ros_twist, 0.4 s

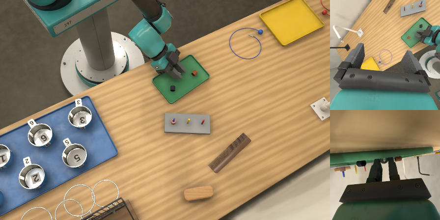R 598 28 28, 70 30 -65, -40 92 0, 19. L 602 185 369, 62 -20 -76, -72 -52 -46, 94. Camera 926 -385 998, -24 27 -93, 63 77 7

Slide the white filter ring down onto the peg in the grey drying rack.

right_twist: {linear: {x: -0.001, y: 0.000, z: 0.001}, angular: {x: 0.00, y: 0.00, z: 0.00}}
right_gripper: {position: 0.010}
left_twist: {linear: {x: 0.000, y: 0.000, z: 0.000}, angular: {x: 0.00, y: 0.00, z: 0.00}}
left_gripper: {position: 0.094}
